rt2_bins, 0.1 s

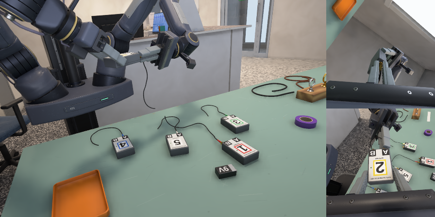R 505 4 279, -16 74 -66, 98 21 0, 54. L 502 93 273, 21 -98 -1, 49 10 86, 7. Camera 1022 -207 362, -76 52 -40, 59 80 -9

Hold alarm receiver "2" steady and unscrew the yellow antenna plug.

0 128 128 128 128 128 128 151 128 128 128 128 128 128 255
